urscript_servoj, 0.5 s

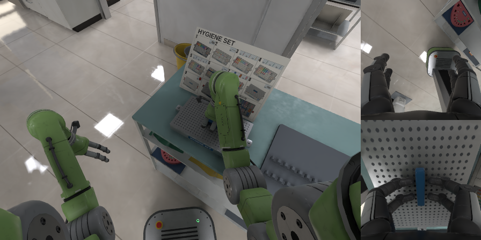R joints -2 -11 56 71 114 155 154, 486 -187 902, 1 -1 -100, 79 -61 1, 25, tips 18 -21 131, 18 21 131, -18 21 131, -18 -21 131. L joints 25 -33 70 79 66 -155 131, 381 334 904, 0 0 -100, 0 -100 0, 126, tips 18 74 147, 18 -74 147, -18 -74 147, -18 74 147. Torso joints 726. Base. Head -6 57. Camera 102 -6 1559, 54 -5 -84, -10 -100 0
servoj([-0.0307, -0.1921, 0.9708, 1.2465, 1.9860, 2.6974, 2.6812]) # right
rq_move(204) # right
set_thumb([0.018, -0.021, 0.131]) # right
set_index([0.018, 0.021, 0.131]) # right
set_middle([-0.018, 0.021, 0.131]) # right
set_ring([-0.018, -0.021, 0.131]) # right
servoj([0.4279, -0.5749, 1.2145, 1.3736, 1.1477, -2.6993, 2.2902]) # left
rq_move(0) # left
set_thumb([0.018, 0.074, 0.147]) # left
set_index([0.018, -0.074, 0.147]) # left
set_middle([-0.018, -0.074, 0.147]) # left
set_ring([-0.018, 0.074, 0.147]) # left
set_torso([0.726])
set_base([0.000, 0.000, 0.0000])
set_head([-0.0986, 0.9998])

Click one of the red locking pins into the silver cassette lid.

servoj([0.0462, -0.2794, 1.1979, 1.1391, 1.8791, 2.8127, 2.4983]) # right
rq_move(203) # right
set_thumb([0.018, -0.020, 0.131]) # right
servoj([0.4274, -0.5762, 1.2157, 1.3742, 1.1480, -2.6998, 2.2911]) # left
set_base([0.000, 0.000, 0.0001])
